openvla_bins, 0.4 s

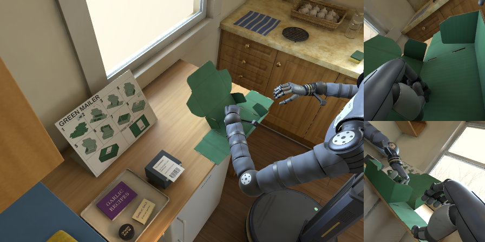R 515 -112 1423, -78 48 40, -61 -43 -67, 53, tips 15 13 124, 21 81 125, 4 81 125, -13 82 122, -27 83 109. L 271 -10 1396, 6 41 91, -20 90 -39, 0, tips 21 -44 81, 17 -47 124, 6 -43 74, -10 -40 66, -23 -39 59. Base. Camera 1957, 0 -65 -76

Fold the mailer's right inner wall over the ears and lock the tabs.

153 165 162 122 130 204 141 128 128 128 128 128 128 128 128 128 128 128 128 128 128 128 128 128 128 128 128 128 0 128 128 128 128 127 129 128 128 128 128 128 128 128 128 128 128 128 128
